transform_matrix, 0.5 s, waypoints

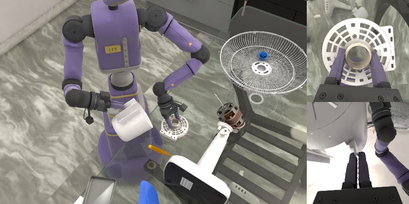R 347 -29 252, 5 91 -41, -95 -8 -29, 2. L 321 197 40, 41 28 -87, 55 -84 -1, 39. Camera 1139 -38 1259, -61 11 -78, 18 98 -1
right matrix: 0.302 -0.952 0.049 0.347 -0.409 -0.083 0.909 -0.029 -0.861 -0.295 -0.415 0.252; gripper: 0.002
left matrix: 0.727 0.549 0.411 0.321 0.471 -0.836 0.283 0.197 0.499 -0.012 -0.866 0.040; gripper: 0.039

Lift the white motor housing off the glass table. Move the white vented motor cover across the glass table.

right matrix: 0.183 -0.981 0.070 0.351 -0.382 -0.006 0.924 -0.035 -0.906 -0.196 -0.376 0.257; gripper: 0.000
left matrix: 0.726 0.550 0.413 0.321 0.472 -0.835 0.283 0.197 0.501 -0.011 -0.865 0.034; gripper: 0.029
